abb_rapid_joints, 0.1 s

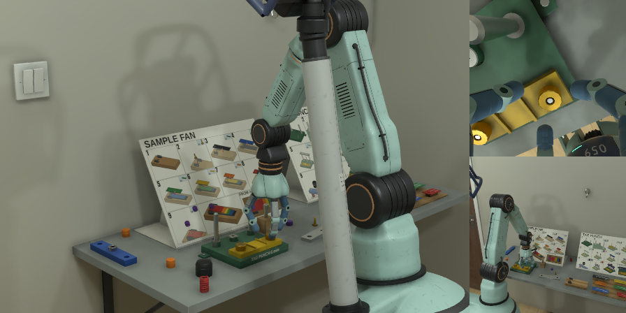R joints 6 3 134 2 31 144, 303 -36 61, 1 0 -100, -89 -47 -1, 53, tips 0 -35 147, 31 16 147, -31 14 147. Torso joints 187. Base. Camera -838 1209 685, 69 -68 -25, -70 -71 0
MoveAbsJ [6.3,3.3,134.2,2.0,31.5,144.3], vmax, fine, tool0;
g_MoveTo 53.3;
Set_thumb [0.0,-34.9,146.9];
Set_index [30.6,16.3,146.6];
Set_middle [-31.3,14.4,146.8];
Set_torso [186.5];
Set_base [0.0,0.0,0.0];

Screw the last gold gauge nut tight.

MoveAbsJ [11.1,0.0,132.8,3.3,36.3,141.7], vmax, fine, tool0;
g_MoveTo 74.6;
Set_thumb [0.0,-43.9,146.9];
Set_index [38.6,22.3,146.6];
Set_middle [-38.3,22.4,146.8];
